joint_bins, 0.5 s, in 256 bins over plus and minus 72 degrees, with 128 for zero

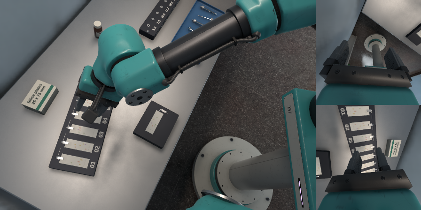R joints -18 59 66 -11 36 110, 829 -6 132, 35 31 -88, 93 -2 36, 40. L joints -5 32 94 -24 59 18, 646 290 223, 0 0 -100, 0 -100 0, 94. Camera 733 197 678, -12 -39 -91, -98 -10 17

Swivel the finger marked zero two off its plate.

127 146 105 147 111 182 108 128 128 128 128 128 128 255
